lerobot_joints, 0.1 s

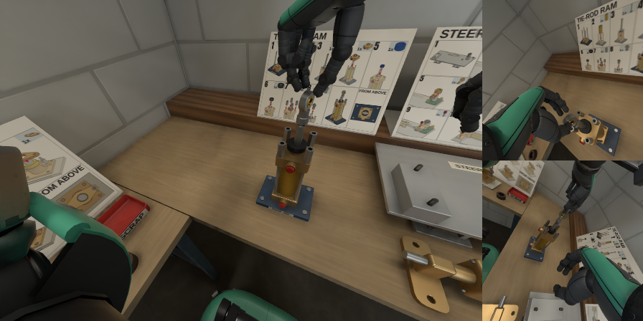R joints 110 66 -69 108 118 -83 -21, 442 -183 1121, 1 0 -100, 34 94 0, 26, tips 14 26 124, 24 67 125, 6 67 125, -10 40 66, -21 39 59. L joints 153 17 -108 97 109 -106 121, 441 49 1153, 1 -2 -100, -58 -81 1, 19, tips 15 -30 124, 24 -64 125, 7 -64 125, -10 -40 66, -21 -39 60. Torso joints 206. Base. Head 24 36. Camera 154 35 1256, 63 33 -71, 40 -91 -7
{"right_j1.pos": 110.2, "right_j2.pos": 65.7, "right_j3.pos": -68.7, "right_j4.pos": 107.9, "right_j5.pos": 118.5, "right_j6.pos": -82.7, "right_j7.pos": -21.4, "right_grip.pos": 27, "right_thumb_x.pos": 14.5, "right_thumb_y.pos": 26.5, "right_thumb_z.pos": 124.0, "right_index_x.pos": 23.7, "right_index_y.pos": 67.1, "right_index_z.pos": 125.2, "right_middle_x.pos": 6.2, "right_middle_y.pos": 67.5, "right_middle_z.pos": 124.9, "right_ring_x.pos": -9.9, "right_ring_y.pos": 40.2, "right_ring_z.pos": 65.9, "right_little_x.pos": -21.1, "right_little_y.pos": 38.7, "right_little_z.pos": 59.3, "left_j1.pos": 153.4, "left_j2.pos": 16.8, "left_j3.pos": -108.3, "left_j4.pos": 97.3, "left_j5.pos": 109.3, "left_j6.pos": -106.0, "left_j7.pos": 121.4, "left_grip.pos": 20, "left_thumb_x.pos": 15.4, "left_thumb_y.pos": -29.7, "left_thumb_z.pos": 124.1, "left_index_x.pos": 24.1, "left_index_y.pos": -63.7, "left_index_z.pos": 124.7, "left_middle_x.pos": 6.8, "left_middle_y.pos": -64.1, "left_middle_z.pos": 124.9, "left_ring_x.pos": -9.9, "left_ring_y.pos": -39.7, "left_ring_z.pos": 65.8, "left_little_x.pos": -21.0, "left_little_y.pos": -38.7, "left_little_z.pos": 59.9, "t1.pos": 206.1, "forward.pos": 0.0, "left.pos": 0.0, "turn_left.pos": 0.0, "pan.pos": 24.1, "tilt.pos": 36.1}

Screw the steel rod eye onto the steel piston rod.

{"right_j1.pos": 110.2, "right_j2.pos": 65.6, "right_j3.pos": -68.8, "right_j4.pos": 107.9, "right_j5.pos": 118.4, "right_j6.pos": -82.6, "right_j7.pos": -21.4, "right_grip.pos": 27, "right_thumb_x.pos": 14.6, "right_thumb_y.pos": 26.4, "right_thumb_z.pos": 124.0, "right_index_x.pos": 23.6, "right_index_y.pos": 67.1, "right_index_z.pos": 125.2, "right_middle_x.pos": 6.2, "right_middle_y.pos": 67.5, "right_middle_z.pos": 124.9, "right_ring_x.pos": -10.3, "right_ring_y.pos": 39.5, "right_ring_z.pos": 65.4, "right_little_x.pos": -20.7, "right_little_y.pos": 38.6, "right_little_z.pos": 59.2, "left_j1.pos": 151.7, "left_j2.pos": 12.2, "left_j3.pos": -110.6, "left_j4.pos": 91.6, "left_j5.pos": 114.2, "left_j6.pos": -111.2, "left_j7.pos": 132.6, "left_grip.pos": 13, "left_thumb_x.pos": 15.4, "left_thumb_y.pos": -33.7, "left_thumb_z.pos": 124.1, "left_index_x.pos": 24.1, "left_index_y.pos": -60.7, "left_index_z.pos": 124.7, "left_middle_x.pos": 6.8, "left_middle_y.pos": -60.2, "left_middle_z.pos": 124.9, "left_ring_x.pos": -9.9, "left_ring_y.pos": -39.5, "left_ring_z.pos": 65.2, "left_little_x.pos": -20.7, "left_little_y.pos": -38.6, "left_little_z.pos": 59.9, "t1.pos": 206.0, "forward.pos": -0.1, "left.pos": 0.0, "turn_left.pos": 0.0, "pan.pos": 24.1, "tilt.pos": 36.0}
